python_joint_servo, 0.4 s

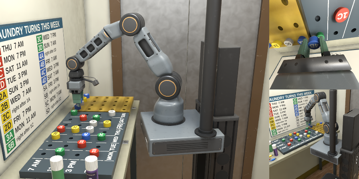R joints 20 25 103 0 51 -8, 486 -153 95, 0 -1 -100, 19 98 -1, 32. Torso joints 540. Base. Camera 328 1158 540, -9 -95 -29, -99 10 -2
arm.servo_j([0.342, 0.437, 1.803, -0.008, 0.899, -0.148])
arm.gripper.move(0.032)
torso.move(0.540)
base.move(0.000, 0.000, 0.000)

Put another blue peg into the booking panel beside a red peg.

arm.servo_j([0.133, 0.466, 1.761, -0.002, 0.912, 0.057])
arm.gripper.move(0.022)
